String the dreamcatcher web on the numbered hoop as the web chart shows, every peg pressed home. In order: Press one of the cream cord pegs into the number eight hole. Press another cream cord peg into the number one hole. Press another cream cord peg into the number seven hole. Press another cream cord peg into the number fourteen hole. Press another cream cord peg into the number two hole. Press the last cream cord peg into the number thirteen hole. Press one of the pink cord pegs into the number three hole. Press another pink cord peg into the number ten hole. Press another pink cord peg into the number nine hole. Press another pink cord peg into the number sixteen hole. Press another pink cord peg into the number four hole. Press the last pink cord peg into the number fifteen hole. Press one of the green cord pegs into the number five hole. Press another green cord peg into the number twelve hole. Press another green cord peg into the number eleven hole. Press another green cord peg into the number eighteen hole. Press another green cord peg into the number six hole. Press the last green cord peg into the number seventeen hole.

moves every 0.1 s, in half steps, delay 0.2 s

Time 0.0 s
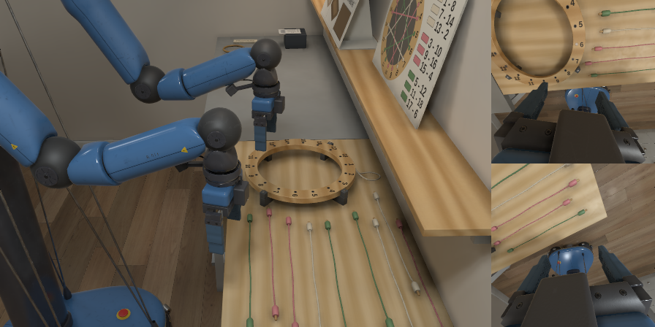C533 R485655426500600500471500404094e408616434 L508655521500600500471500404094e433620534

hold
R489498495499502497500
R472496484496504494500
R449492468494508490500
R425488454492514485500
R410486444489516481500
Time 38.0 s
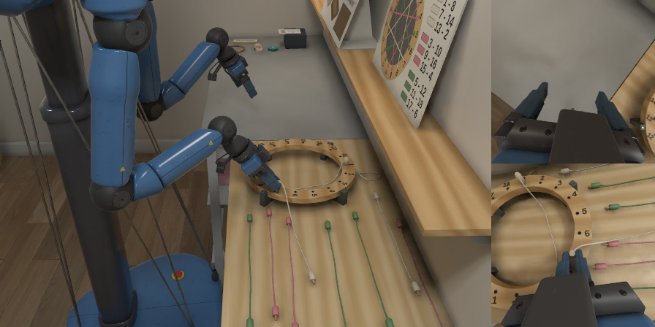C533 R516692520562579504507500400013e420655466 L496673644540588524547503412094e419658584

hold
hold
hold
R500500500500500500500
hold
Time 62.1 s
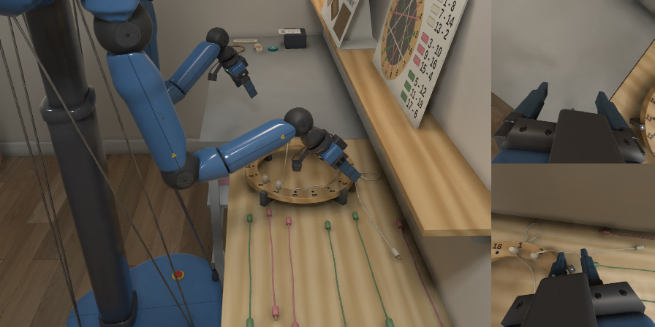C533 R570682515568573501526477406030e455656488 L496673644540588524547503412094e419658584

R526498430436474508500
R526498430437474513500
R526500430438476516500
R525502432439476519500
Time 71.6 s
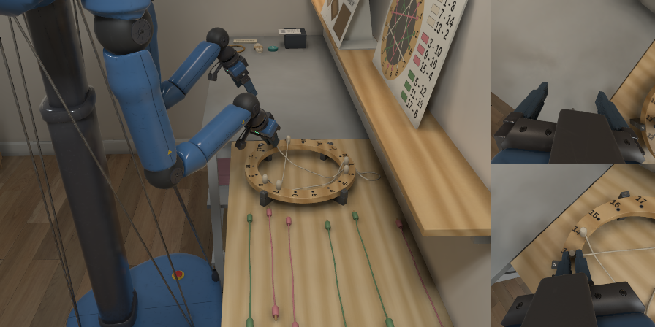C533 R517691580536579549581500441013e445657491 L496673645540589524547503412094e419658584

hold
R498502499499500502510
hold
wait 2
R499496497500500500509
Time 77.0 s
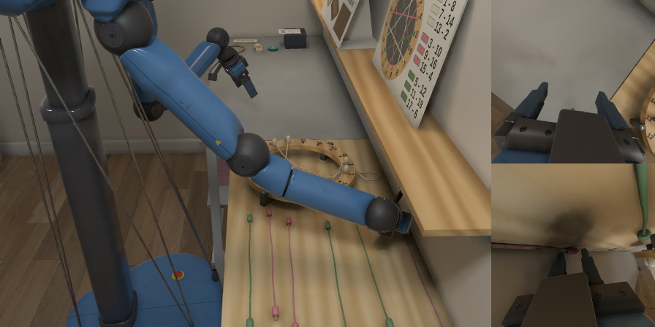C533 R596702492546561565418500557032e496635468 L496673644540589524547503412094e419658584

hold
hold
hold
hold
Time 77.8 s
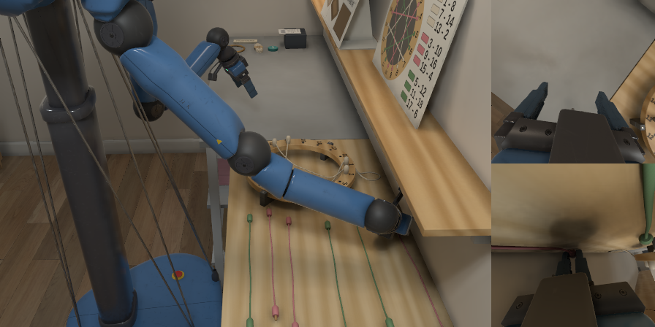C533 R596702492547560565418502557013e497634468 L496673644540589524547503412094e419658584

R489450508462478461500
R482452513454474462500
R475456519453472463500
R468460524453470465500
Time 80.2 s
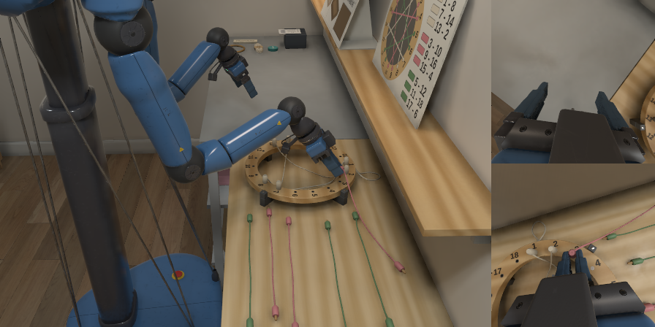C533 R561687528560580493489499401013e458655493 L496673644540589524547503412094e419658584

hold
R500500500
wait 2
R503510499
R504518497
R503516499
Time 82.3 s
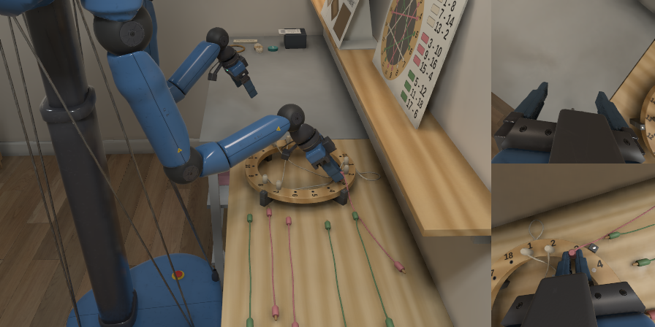C533 R561691528561579493489500401013e457655492 L496673644540588524547503412094e419658584

hold
hold
R498508499
R498502499
hold
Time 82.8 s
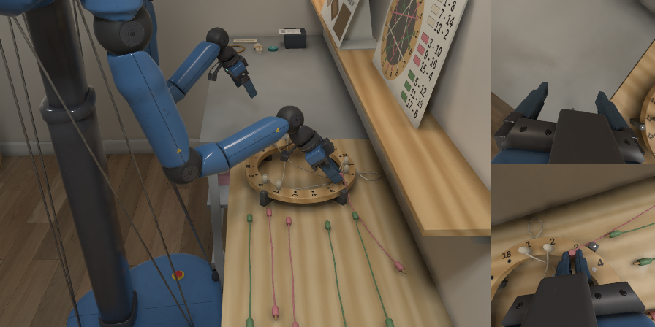C533 R561692528561579493489500401013e456655492 L496673644540588524547503412094e419658584

hold
hold
hold
hold
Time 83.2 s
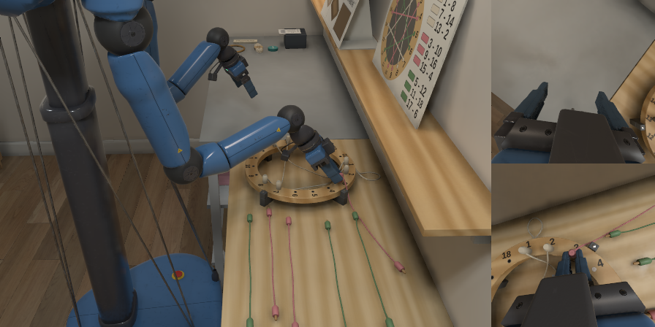C533 R561692528560580493489500401013e457655492 L496673644540589524547503412094e419658584

R497502501499500502510
hold
hold
hold
hold
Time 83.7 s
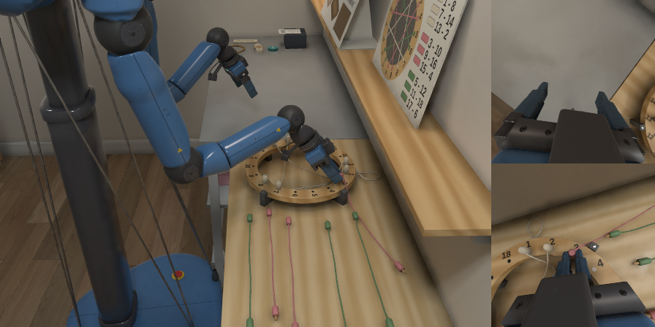C533 R561692528560580493489500401013e457655492 L496673644540589524547503412094e419658584

hold
R492490498502498496505
R480472499505498494500
R486458479507502490500
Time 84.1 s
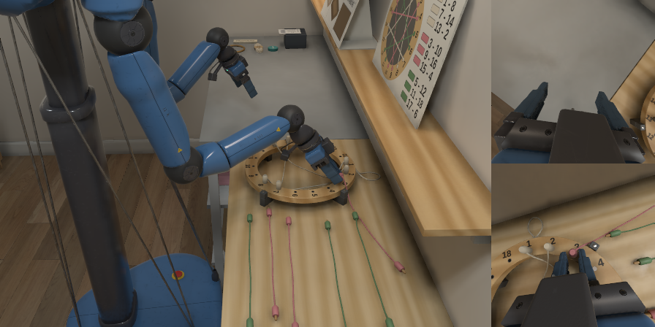C533 R561692528560580493489500401023e457655492 L496673645540589524547503412094e419658584

R504454439506512487500
R522464415496510491500
R532484413475498496500
R537496422456484503500
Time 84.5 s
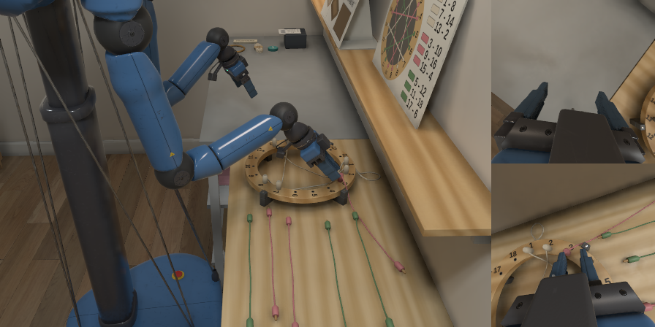C533 R558685522565576494486505401028e451657488 L496673644540589524547503412094e419658584

R533498429445474506500
R530496435441470511500
R528498436442468513500
R528498436443470516500
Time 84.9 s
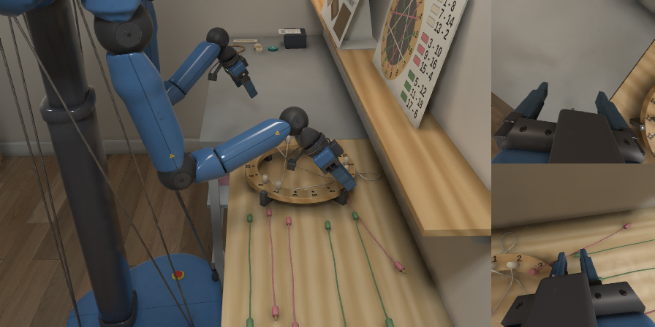C533 R565683506566573482494482402028e454656488 L496673644540589524547503412094e419658584

R526498435443470521500
R527498437445470524500
R527500437446472527500
R526500439445472529500
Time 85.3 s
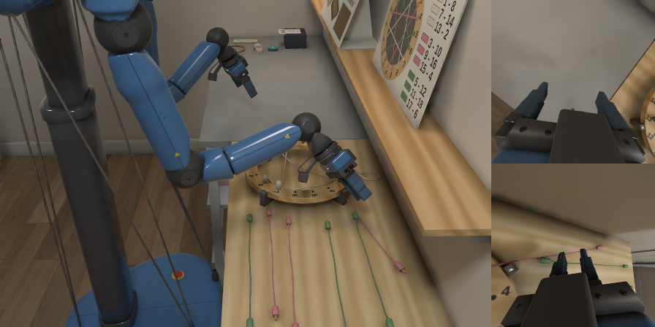C533 R571682492563570466520443420028e459655488 L496673644540588524547503412094e419658584

R523500440447472534500
R523502440451474536500
R525504441452474538500
R522506442453474541500
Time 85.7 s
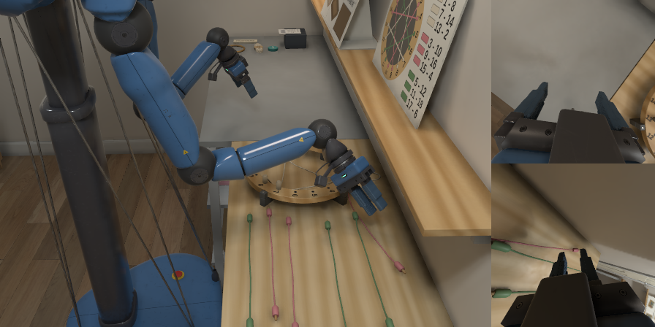C533 R577683476556566450553425461028e467653488 L496673644540589524547503412094e419658584

R521508445455476545500
R519512449459476547500
R518514451462476548500
R515520456463476551500
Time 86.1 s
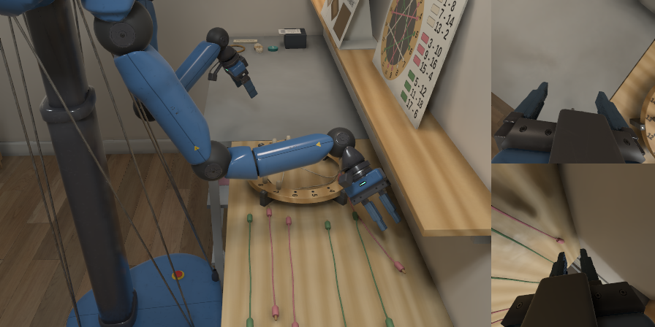C533 R582684463546563437580440498028e476649487 L496673644540589524547503412094e419658584

R513524464467476553500
R509528473473480549500
R503528486483486538500
R498520495490492524500
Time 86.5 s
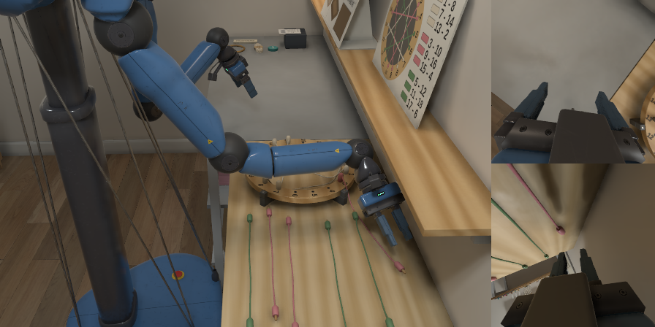C533 R585688454536560429593473523028e486643487 L496673644540588524547503412094e419658584

R498508499
hold
R499500502502500501500
hold
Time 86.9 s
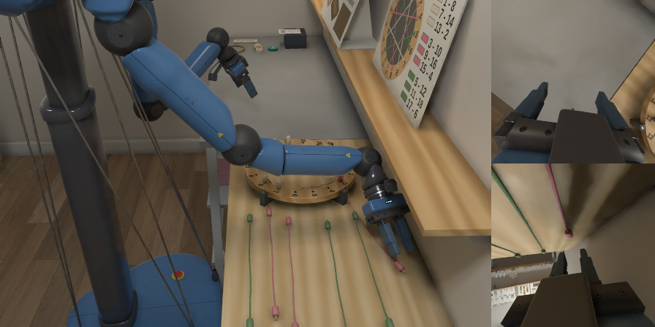C533 R586693451527560425594500534028e492639487 L496673644540589524547503412094e419658584

hold
R497522501500498500500
R496542504500496500500
R496542504
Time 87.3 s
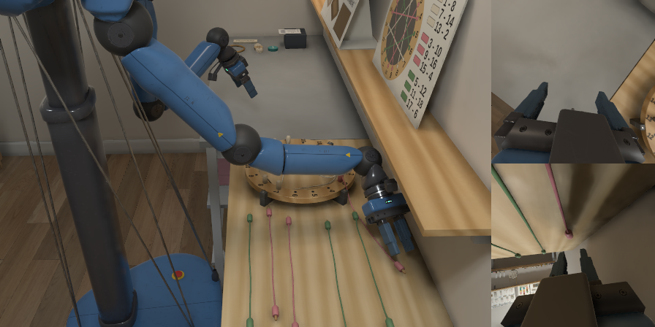C533 R585693452527560425594500534028e492639487 L496673644540589524547503412094e419658584

R499532502
R500520500
R500512500501500498472
hold
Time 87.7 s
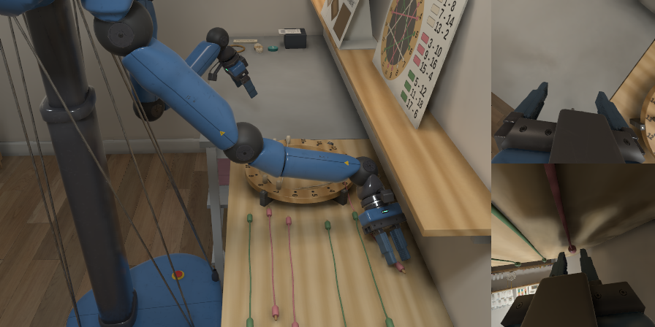C533 R585702452528560425594500535028e494638488 L496673644540589524547503412094e419658584

hold
hold
R500500500
hold
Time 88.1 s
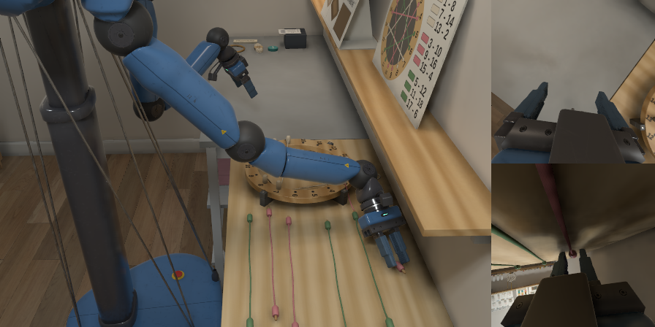C533 R585703452528560425594500535026e495637488 L496673644540589524547503412094e419658584

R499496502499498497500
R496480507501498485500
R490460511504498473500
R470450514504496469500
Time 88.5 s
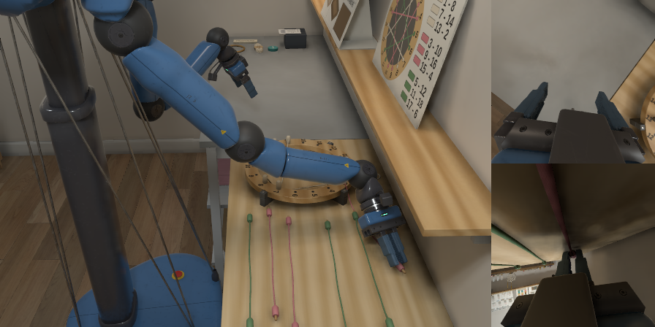C533 R585703452529560425593499535013e494638488 L496673644540589524547503412094e419658584

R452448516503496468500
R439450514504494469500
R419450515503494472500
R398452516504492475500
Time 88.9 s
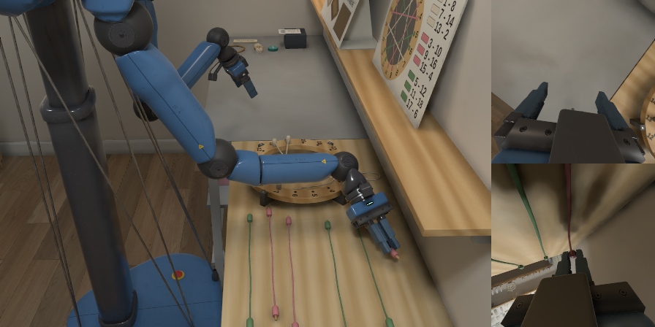C533 R581695455542556428591481538014e475650486 L496673644540589524547503412094e419658584

R389454516502492479500
R386450517499492479500
R394440521496492478500
R404428526495492475500
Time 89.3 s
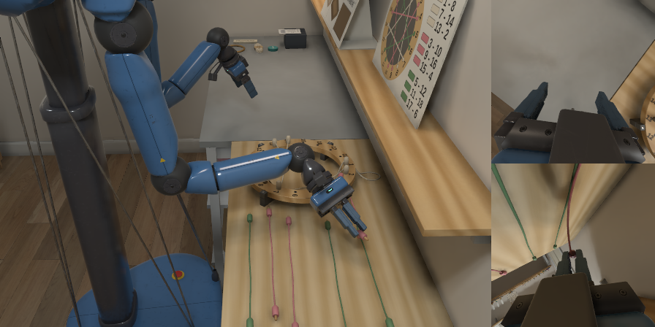C533 R562684459556548433582462542013e446658483 L496673644540589524547503412094e419658584

R425410534495492470500
R445394539496492467500
R464384545501494462500
R478384549507494459500
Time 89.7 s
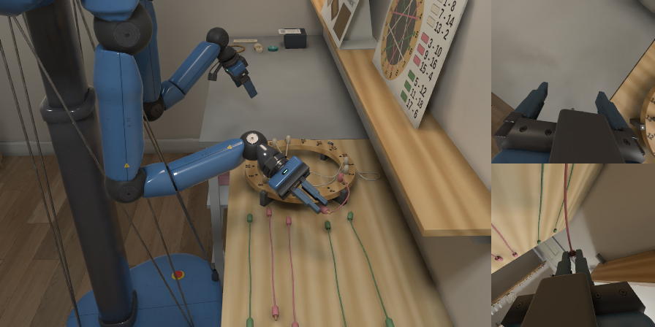C533 R538667466570533436570447549013e423657476 L496673644540588524547503412094e419658584

R484402550526496457500
R484424550543498459500
R482440558552494463500
R482450567556490468500
